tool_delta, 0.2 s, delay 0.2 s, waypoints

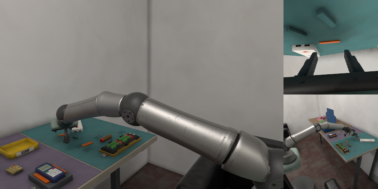R -386 395 954, -38 58 72, -89 0 -46, 60. Base. Camera 436, 0 23 97, 100 0 0

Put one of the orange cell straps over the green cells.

R515499524499499500500 B500500500
